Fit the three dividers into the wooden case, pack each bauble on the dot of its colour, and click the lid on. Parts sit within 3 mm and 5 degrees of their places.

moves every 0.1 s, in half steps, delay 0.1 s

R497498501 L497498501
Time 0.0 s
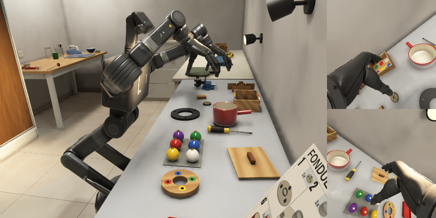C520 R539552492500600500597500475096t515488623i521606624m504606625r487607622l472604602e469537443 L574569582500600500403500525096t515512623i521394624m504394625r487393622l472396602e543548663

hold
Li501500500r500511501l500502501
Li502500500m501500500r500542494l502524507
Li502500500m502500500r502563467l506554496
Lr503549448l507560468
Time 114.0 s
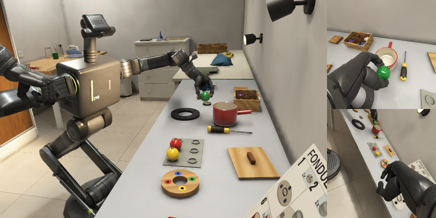C520 R414554414500600500593500537001t518534607i519559608m507543574r490540566l478539560e350560433 L548592536506587451407487466044t515484624i524425625m506425626r490458556l478459551e519560629

L468514420477530484500
L469516418477530484500
L470516416477530482500e510524471
L470516416477532482500e508524470
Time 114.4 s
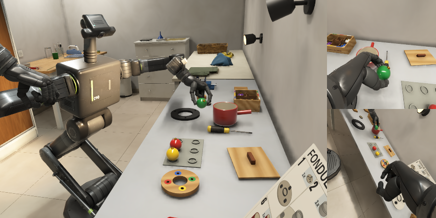C520 R414554414500600500593500537001t518534607i519559608m507543574r490540566l478539560e350560433 L543595521504579439401493485044t515484624i523425625m506425626r490458556l478459551e520564626

L471516417477532482500e508528470
L471516417477532482500e508534466
L470518419477530482500e507538463
L472526420478530485500
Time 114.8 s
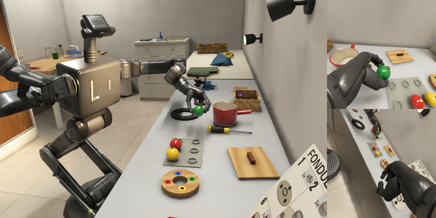C520 R414555414500600500593500537001t518534607i519559608m507543574r490540566l478539560e350560433 L537598504499569428400505506044t515484624i523425625m506425626r490458556l478459551e522569619

L477536429480526486500
L483556452485518490500
L492568476492508494500e494550486
L498572495
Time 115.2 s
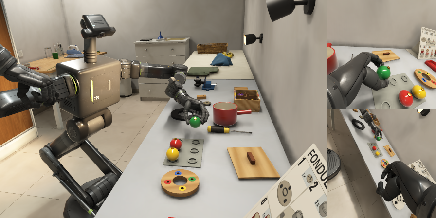C520 R414555414500600500593500537001t518534607i519559608m507543574r490540566l478539560e350560433 L532606491492561421403514521044t515484624i523425625m506425626r490458556l478459551e522578612

L500564500
L501550503
L501536503
L501524503
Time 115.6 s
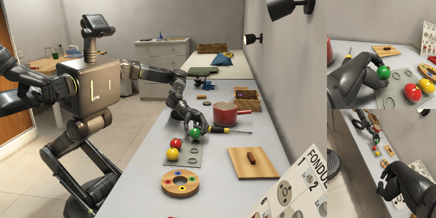C520 R414554414500600500593500537001t518534607i519559608m507543574r490540566l478539560e350560433 L532619490492561421403515521044t515484624i523425625m506425626r490458556l478459551e520588611

L498518504
L498510504
hold
hold
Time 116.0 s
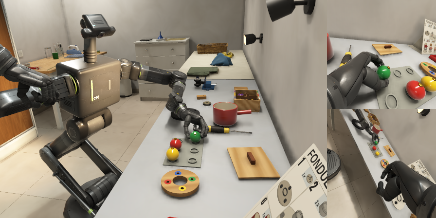C520 R414554414500600500593500537001t518534607i519559608m507543574r490540566l478539560e350560433 L532621490492561421403515521044t515484624i524424625m506424626r490458556l478459551e520589612

L499500502500502500500t500495500i500502500m500503500
Lt499500500i500501500m500501500
Lt500501500i500499500m500499500
Lt500502500i500499500m500498500
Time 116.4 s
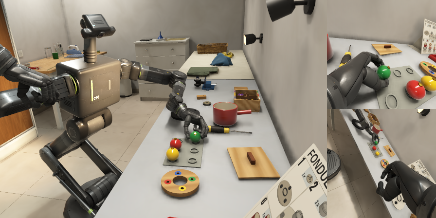C520 R414554414500600500593500537001t518534607i519559608m507543574r490540566l478539560e350560433 L532621490492561421404515522046t516485625i524424625m506424626r490458556l478459551e520589612

Lt500502500i500498500m500498500
Lt500503500i500497500m500497500
Lt500506500i500493500m500492500r500500503l500500502
Lr500501504l500501503
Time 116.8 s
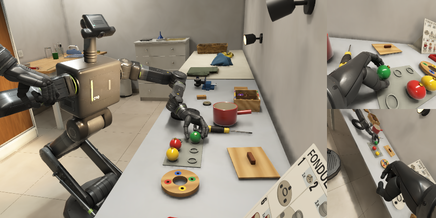C520 R414555414500600500593500537001t518534607i519559608m507543574r490540566l478539560e350560433 L532622490492561421404515522052t516488625i524420625m506421626r490458556l478459551e520589612

Lr500503504l501502506
Lr500501505
L502492510i500499500r500500504l500500503
L503484521r500499503l500500502
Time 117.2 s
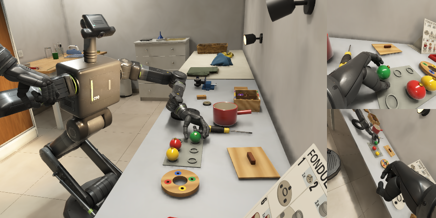C520 R414554414500600500593500537001t518534607i519559608m507543574r490540566l478539560e350560433 L532621490492561421404515522062t516492625i524415625m506414626r490460563l479461557e520589612

L503474526504498500500r500500502l500500502e506470519
L501468525512498499500r500500502
L501466516521498499500
L499470506530498499500
